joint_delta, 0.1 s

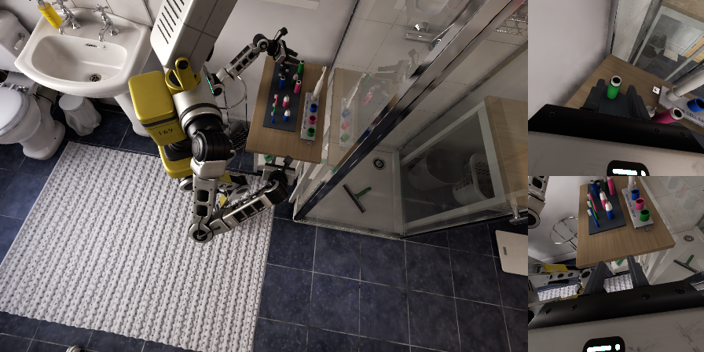R joints -31 31 38 139 -88 81 -47, 287 -247 136, 44 69 -58, 84 -54 0, 39. L joints 18 4 10 101 -157 62 -22, 592 260 100, 85 -18 -49, -21 -98 -1, 40. Torso joints 381. Base. Camera 42 -573 973, 18 32 -93, 93 -37 5

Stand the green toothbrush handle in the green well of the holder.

R500500500501500500500500 L520496489429499449485500 B500500500
